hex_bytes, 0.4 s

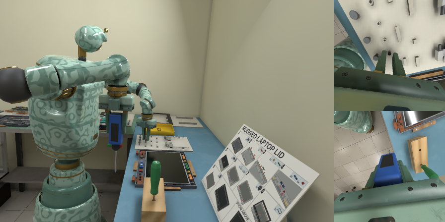R -158 241 748, 0 100 0, 100 0 -5, 42. L -93 453 1279, 0 100 0, 89 0 -45, 16. Base. Camera 488, 2 21 98, 100 -7 0

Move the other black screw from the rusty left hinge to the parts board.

800800800800800800B5A6748CE62B7F87FFAEFD9F800800800
